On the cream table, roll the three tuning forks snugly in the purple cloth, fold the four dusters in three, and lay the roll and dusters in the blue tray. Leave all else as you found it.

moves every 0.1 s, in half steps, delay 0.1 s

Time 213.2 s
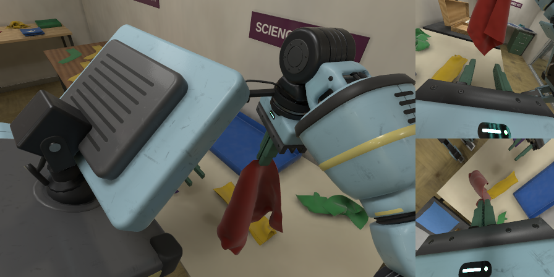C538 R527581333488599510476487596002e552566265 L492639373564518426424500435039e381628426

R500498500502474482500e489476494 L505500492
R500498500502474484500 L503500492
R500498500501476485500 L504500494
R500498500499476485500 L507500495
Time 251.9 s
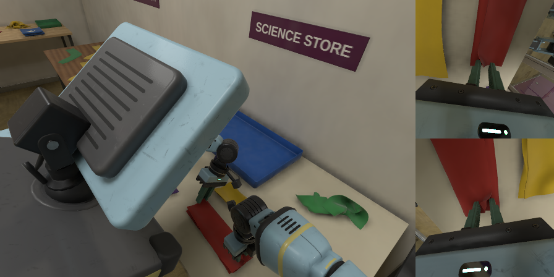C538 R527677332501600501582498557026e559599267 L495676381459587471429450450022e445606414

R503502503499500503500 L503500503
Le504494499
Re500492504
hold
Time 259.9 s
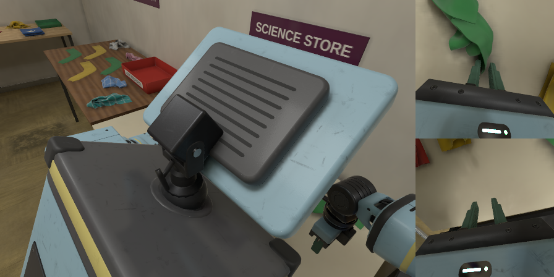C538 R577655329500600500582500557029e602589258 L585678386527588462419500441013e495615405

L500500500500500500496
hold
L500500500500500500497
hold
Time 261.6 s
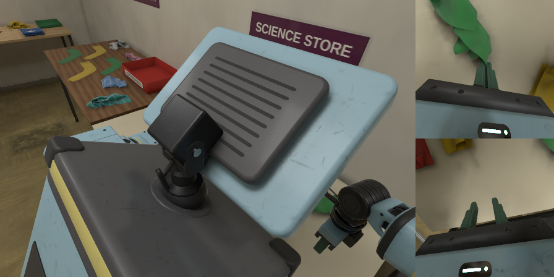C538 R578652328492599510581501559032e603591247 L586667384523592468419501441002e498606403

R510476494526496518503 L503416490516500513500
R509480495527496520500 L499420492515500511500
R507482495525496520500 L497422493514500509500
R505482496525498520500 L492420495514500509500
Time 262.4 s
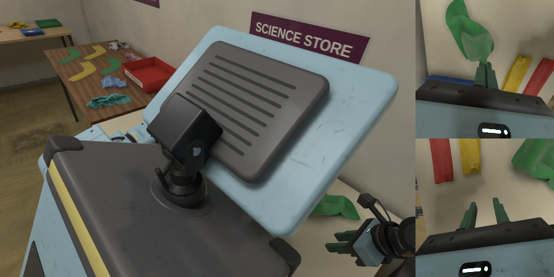C538 R581644326464582545578500562035e599600223 L584632380509599489419500441002e503582393

R506484498530500523505 L479418491512500508500
R504488499528500522500 L477424490512500508500
R504490500525498520500 L474426488512498508500e497452475
R503492503525498520500 L473428487510498509500e494452474
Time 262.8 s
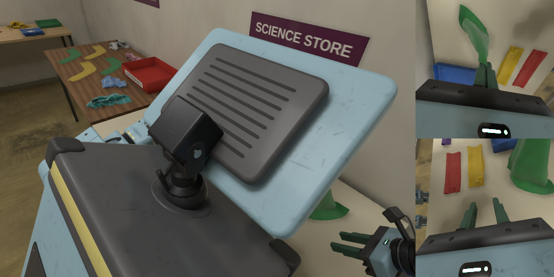C538 R582641325452564560578500563040e596604216 L579615378502600498420500440002e502572388

R501492504523498521500 L469428486510500509500
R502494506522498519500 L461430483509500507500
R502494506522498519500 L454430481509498507500
R501494508524500519500 L450430481509498507500
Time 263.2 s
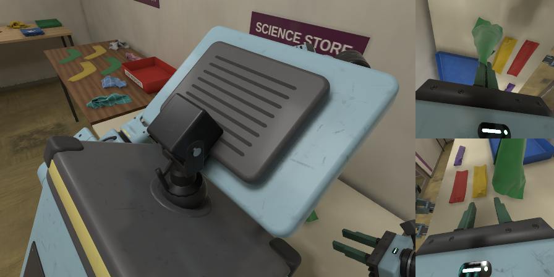C538 R583639326443545569577500564040e595608215 L572600375497600505420501440002e499562385

R501494508522500519500 L447434480509498507500e477454490
R499496509519498516500 L449440479507498508500e474458488
R499496509518498514500 L454446481507500506500e477464490
R498498507513498512500e498528507 L462458485504500505500
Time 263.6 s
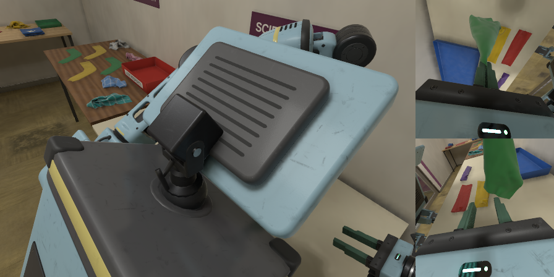C538 R583638328437523574576500565040e595613215 L560584370492599512421501439002e494553383

R500498506510498509500 L470468488504498505500
L483484494
R501500502503500501500
hold
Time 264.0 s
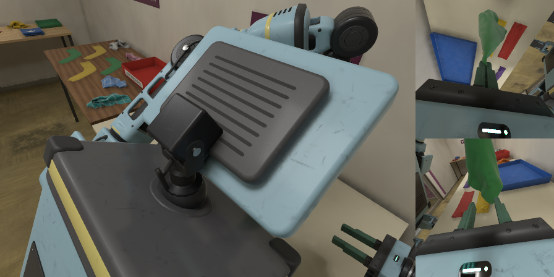C538 R583638329435518574576500566040e595616216 L556580368489598514421500439002e492551383

hold
L500500500
hold
hold
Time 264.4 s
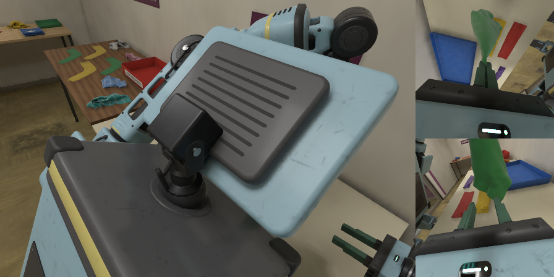C538 R583638329436517575576500565040e595616216 L556580368489599514421500439002e492551383

hold
hold
hold
hold
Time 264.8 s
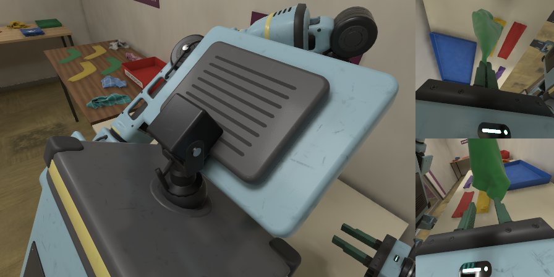C538 R583638329436517575576500565040e595616216 L556580368489599514421500439002e492551383

hold
hold
hold
hold
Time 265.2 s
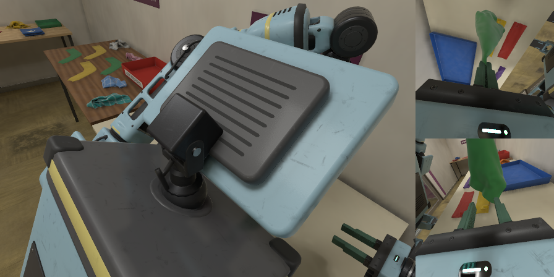C538 R583638329436517575576500565040e595616216 L556580368489599514421500439002e492551383

hold
hold
hold
hold
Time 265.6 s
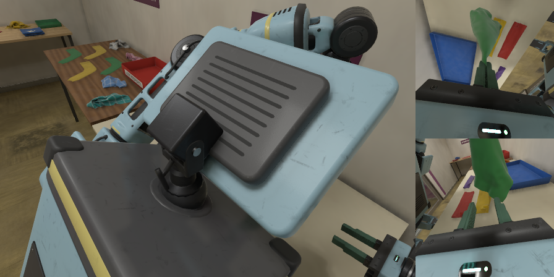C538 R583638329436517575576500565040e595616216 L556580368489599514421500439002e492551383

hold
hold
hold
hold
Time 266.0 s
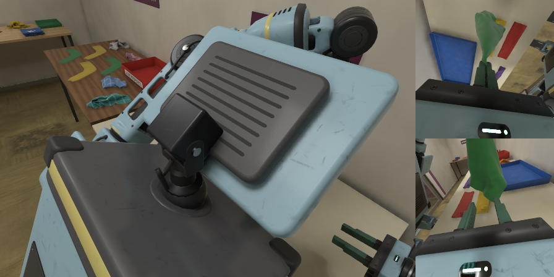C538 R583638329436517575576500565040e595616216 L556580368489599514421500439002e492551383

hold
hold
hold
hold
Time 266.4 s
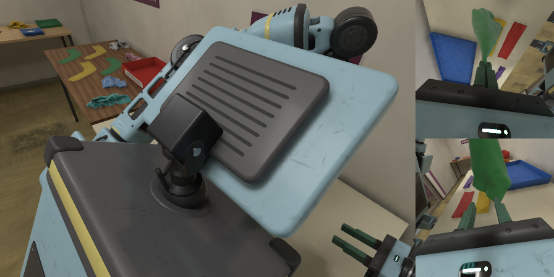C538 R583638329436517575576500565040e595616216 L556580368489599514421500439002e492551383

hold
hold
hold
hold
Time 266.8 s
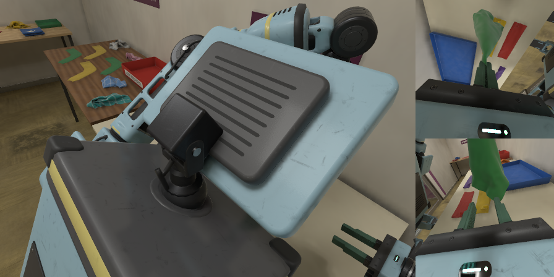C538 R583638329436517575576500565040e595616216 L556580368489599514421500439002e492551383

hold
hold
hold
hold
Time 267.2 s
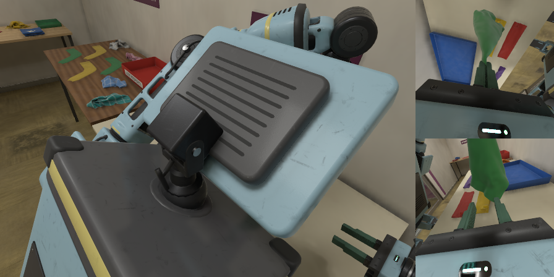C538 R583638329436517575576500565040e595616216 L556580368489599514421500439002e492551383

hold
hold
hold
hold
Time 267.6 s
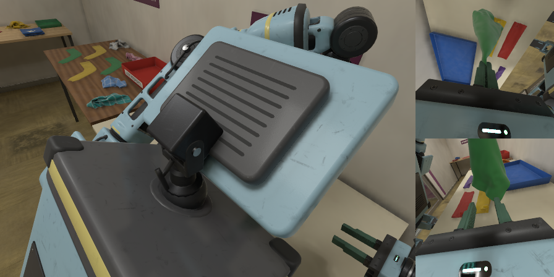C538 R583638329436517575576500565040e595616216 L556580368489599514421500439002e492551383

hold
hold
hold
hold
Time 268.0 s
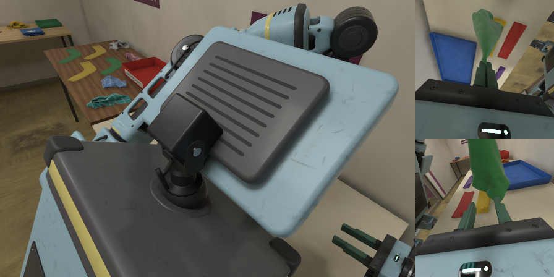C538 R583638329436517575576500565040e595616216 L556580368489599514421500439002e492551383

hold
hold
hold
hold
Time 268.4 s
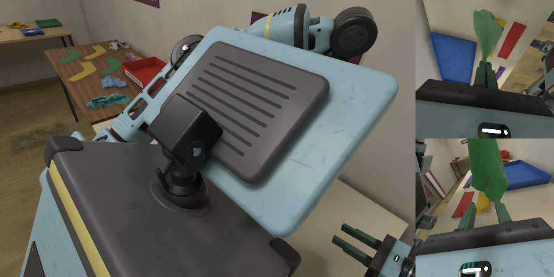C538 R583638329436517575576500565040e595616216 L556580368489599514421500439002e492551383

hold
R493500503500502500500 L503500501500498500500
R488500507501506502500e495510493 L503500503500494500500
R482500509501508502500e495510491 L505500502500490500500
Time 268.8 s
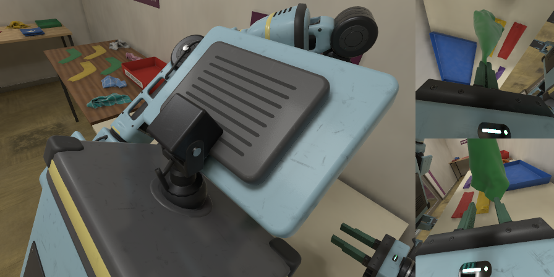C538 R581638330438517576577500563040e594617216 L556580369489599513423500436002e492551383

R480500510501508502500e494510490 L505498502500488500500
R476498511503508501500e493514492 L505498502500486500500
R475500514503510501500e493516492 L506500504500484500500
R476500516503512501500e493514492 L508500503500484500500
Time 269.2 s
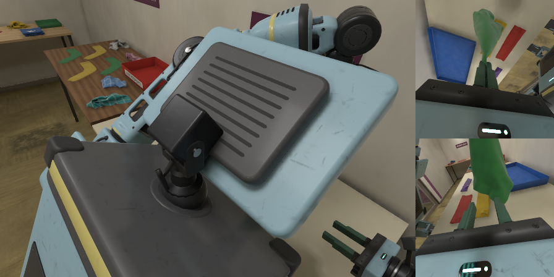C538 R576638333443515581582500558040e593620214 L557580369487599512430500428002e494551381

R473500514503512501500e492518495 L508500503500484500500
R473498514503510501500e492518497 L508500503502484499500
R472500515503510501500e493520498 L508500505500484500500e503498486
R473498514503512501500e495518498 L508500503500484500500e505496485
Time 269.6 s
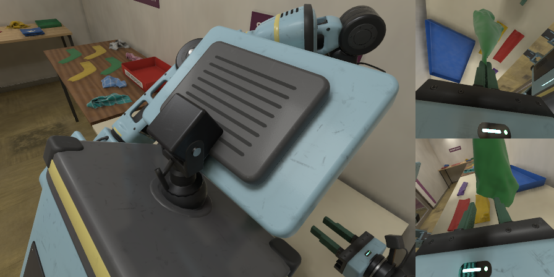C538 R571637336449514585585499552040e591623213 L559580370486598511438500422002e495551379

R473498514501512504500e494520500 L508498503500484500500
R475498514501510502500 L506500504500484500500
R477500513503510501500 L506502504500486500500e505498490
R479500512503508501500 L506500504500488500500
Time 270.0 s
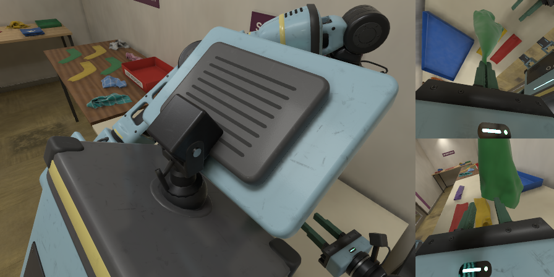C538 R565637339456511589590500544040e591626213 L560580371485598509448500414002e497552376

R480500510503508501500e500510504 L505498502501488497500
R486500508e500508504 L505500502500490500500e502500489
R490498506500504500500 L503500503500494500500
R495498504 L502498499500496500500
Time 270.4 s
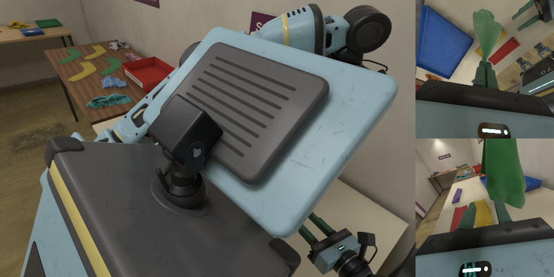C538 R563637341459511591591500541040e591627214 L561580371485598508453500412002e497551374

L500500500
hold
hold
hold
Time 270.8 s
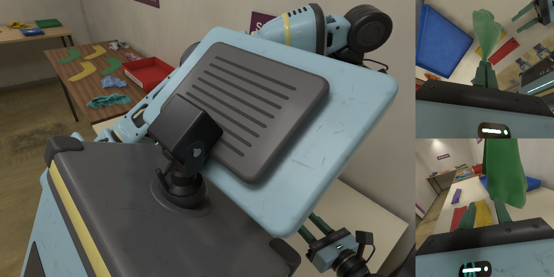C538 R562637341460511591591500541040e591627215 L561580371484598508454500411002e498551374

hold
R498502501
hold
hold
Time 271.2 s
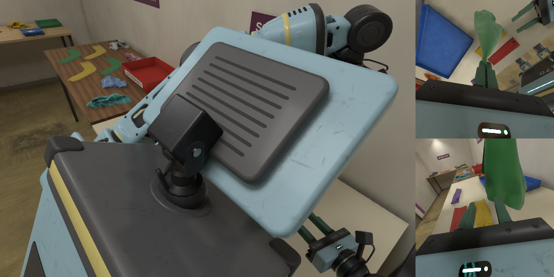C538 R562637341460511591591500541040e591627215 L561580371484598508454500411002e498551374

hold
R497502510
R493502520500500500497
R489504528
R491504531
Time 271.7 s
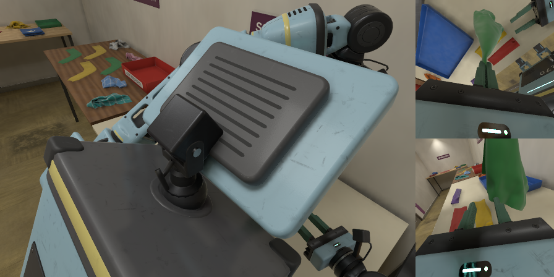C538 R561638344460511591591500541037e593627219 L561580371484598508454500411002e498551374

R490504536
R488504537
R488506535
R489504532
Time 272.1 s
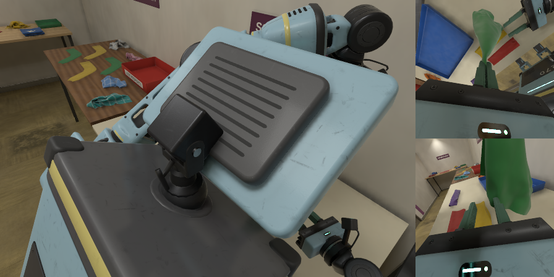C538 R559639351460511591591500541037e596627227 L561580371484598508454500411002e498551374

R491504527
R495502519502500499500
R497502510
hold
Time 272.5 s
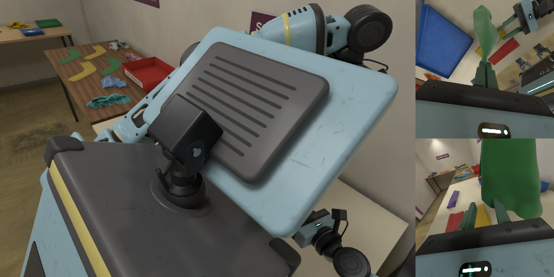C538 R557639357460510591591500540037e597627232 L561580371484598508454500411002e498551374

hold
R500500500
hold
hold
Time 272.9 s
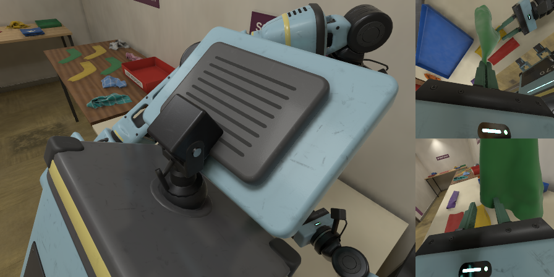C538 R557639357460510591591500540037e597627232 L561580371484598508454500411002e498551374

hold
hold
R500500500500500500494
hold
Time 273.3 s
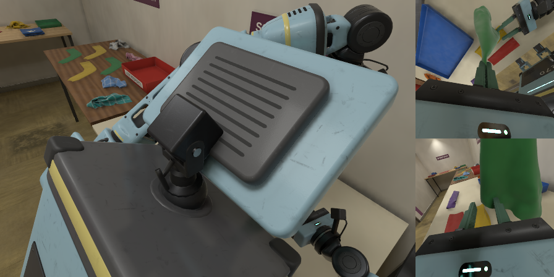C538 R557639357460510591591500540037e597627232 L561580371484598508454500411002e498551374

R500500500500500500494
hold
R500500500500500500494
hold
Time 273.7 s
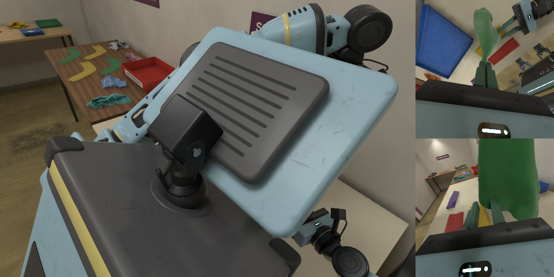C538 R557639357460510591591500540019e597627232 L561580371484598508454500411002e498551374

R500500500500500500494
hold
R500500500500500500495
hold
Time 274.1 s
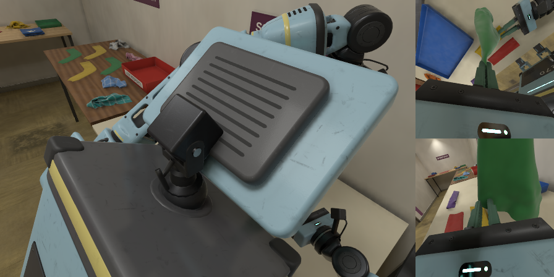C538 R557639357460510591591500540007e597627232 L561580371484598508454500411002e498551374

R500500500500500500497
hold
hold
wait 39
R503494486492498497509
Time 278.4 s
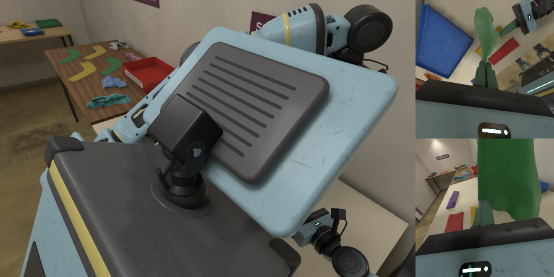C538 R557639357460510591591500540000e597627232 L561580371484598508454500411002e498551374

R507488474485496495517
R512486465482496492500
R512488463479494491516
R518490463479496491500e501424476
